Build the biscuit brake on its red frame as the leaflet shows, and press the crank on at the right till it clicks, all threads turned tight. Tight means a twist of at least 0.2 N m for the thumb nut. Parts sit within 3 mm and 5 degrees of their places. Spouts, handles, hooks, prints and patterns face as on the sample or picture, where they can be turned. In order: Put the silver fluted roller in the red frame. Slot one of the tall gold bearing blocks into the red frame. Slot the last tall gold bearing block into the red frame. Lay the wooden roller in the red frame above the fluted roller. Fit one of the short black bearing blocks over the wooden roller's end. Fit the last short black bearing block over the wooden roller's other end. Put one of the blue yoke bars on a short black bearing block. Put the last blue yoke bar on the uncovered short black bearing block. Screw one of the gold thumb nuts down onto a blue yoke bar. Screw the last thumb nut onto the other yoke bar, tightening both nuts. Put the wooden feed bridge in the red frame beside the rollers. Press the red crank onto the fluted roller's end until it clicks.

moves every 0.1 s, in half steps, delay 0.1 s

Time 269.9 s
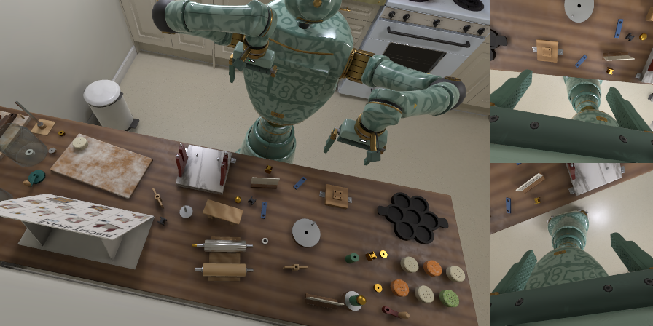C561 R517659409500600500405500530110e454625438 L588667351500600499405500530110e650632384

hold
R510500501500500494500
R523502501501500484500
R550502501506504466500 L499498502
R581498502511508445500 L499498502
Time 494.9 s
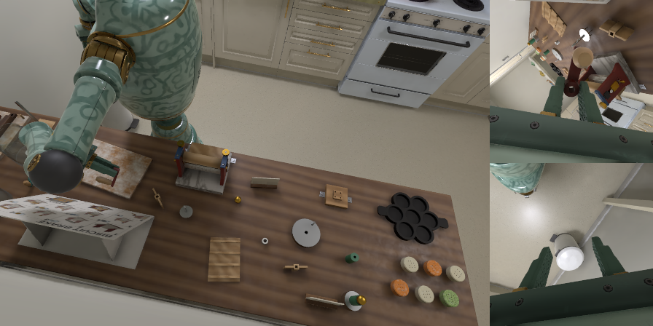C561 R347720505481597487422477441059e388662578 L415699347584551481485556582021e413634314

L564536544521510479500
L567544554524512476500
L564550559527510475500
L554556564528508475500
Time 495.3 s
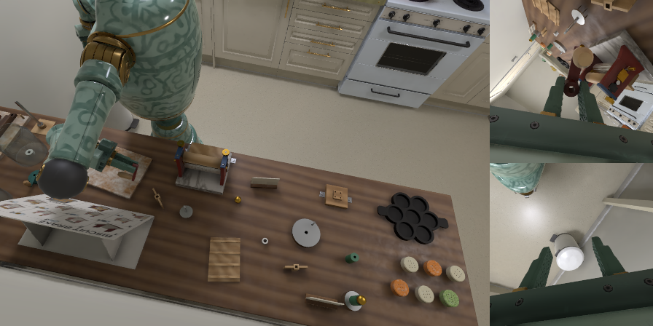C561 R347720505481597487422477441059e388662578 L427707356589541481499545590021e411646315

L540562567528508477500
L525566568528508477500
L513568569528506475500e472598556
L505570566526504477500e466586563
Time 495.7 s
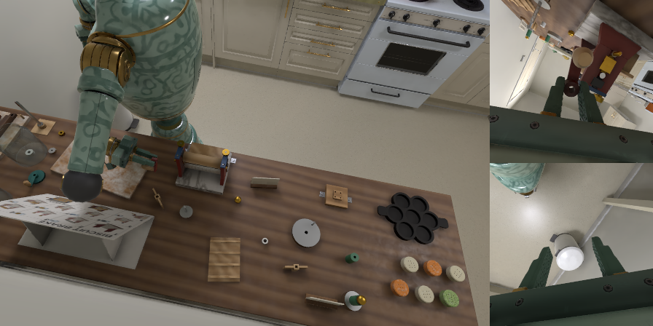C561 R347720505481597487422477441059e388662578 L437723372595525482513520597021e407675326

L501568559525504480500e473574563
L507550538519502487500e485548543
L513530519513500491500
L510512507
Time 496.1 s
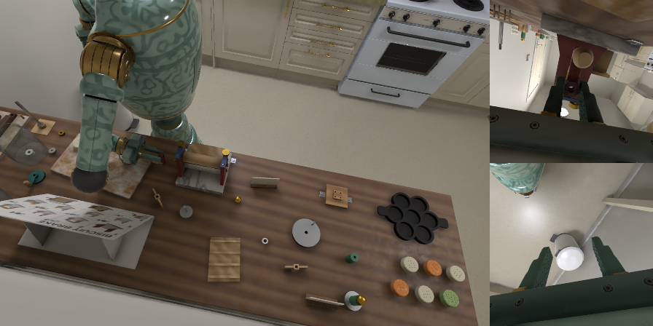C561 R347720505481597487422477441059e388662578 L437735382597515482517503598021e403686336

hold
hold
L501500498
hold
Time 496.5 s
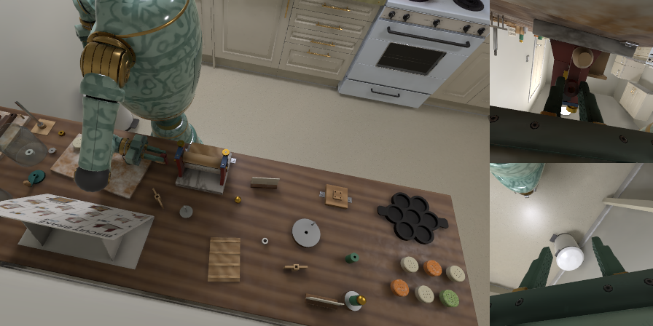C561 R347720505481597487422477441059e388662578 L439737383598514483517500599021e403687337

L507504498500502500500
L515510498
L522514496500502500500
L526516495502504501500
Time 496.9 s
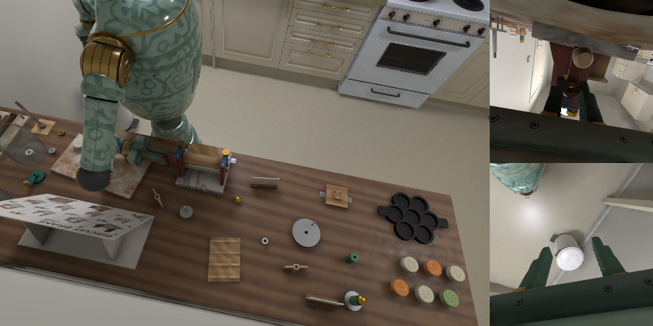C561 R347720505481597487422477441059e388662578 L441738383597514482518500598021e404688337

L525510495
L516504496499500502500
hold
hold
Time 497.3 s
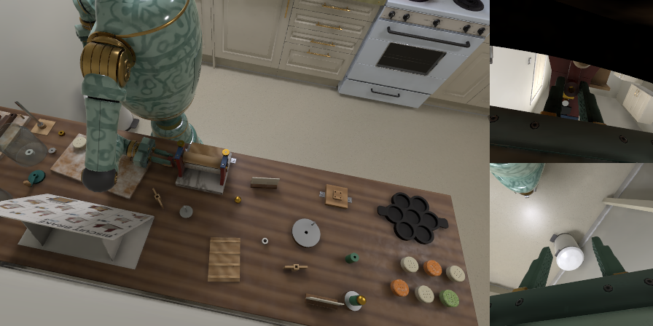C561 R347720505481597487422477441059e388662578 L445740382597514481519500598021e408688337

hold
L506500500
L513500500
L515498498
L511498497
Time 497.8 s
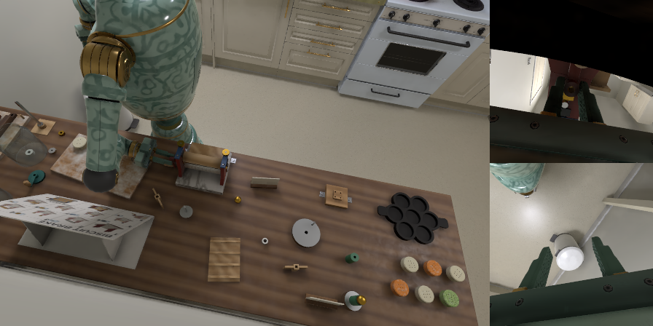C561 R347720505481597487422477441059e388662578 L447740382597514481519500598021e408689337

hold
L502500501
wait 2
L506498500
L513498498
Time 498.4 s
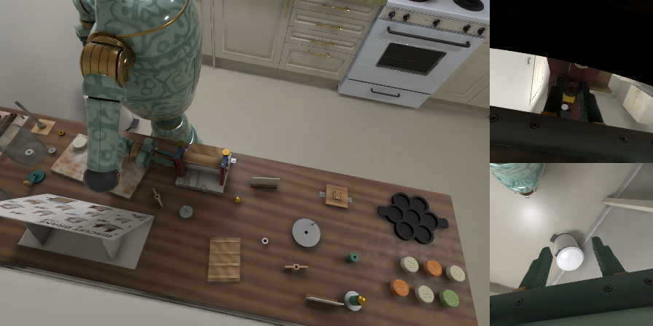C561 R347720505481597487422477441059e388662578 L448740382597514481519500598021e410688337

L516500496
L516500496
L513498498
L513498498
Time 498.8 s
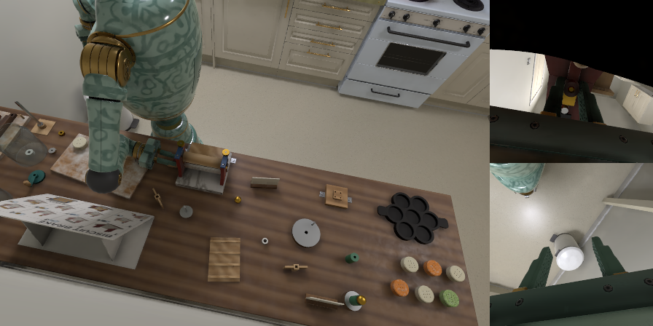C561 R347720505481597487422477441059e388662578 L451741381597514481519500598021e411688336

L518500497
L520500496
hold
hold
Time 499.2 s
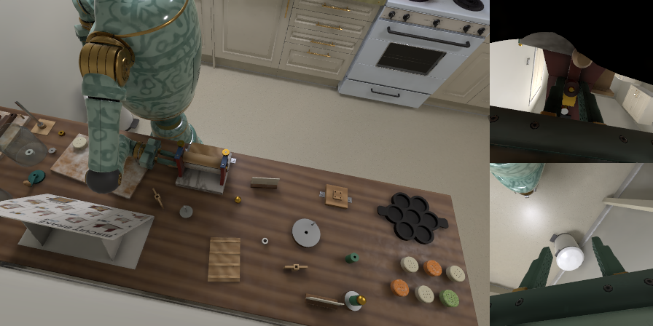C561 R347720505481597487422477441059e388662578 L451741381597515481519500598021e412688336

L511498497
L504498499
L498498499e503504503
L494498500
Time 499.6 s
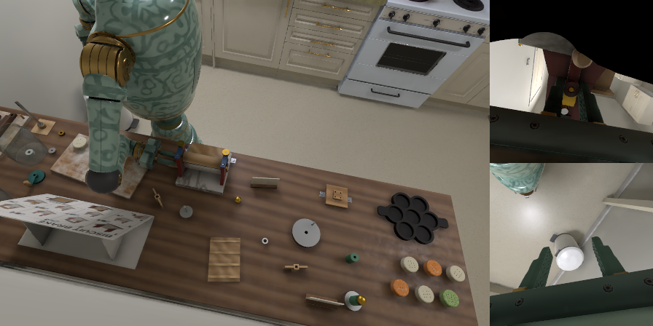C561 R347720505481597487422477441059e388662578 L451741381597515481519500598021e411688336

L493498502
hold
hold
L496498501500502500515
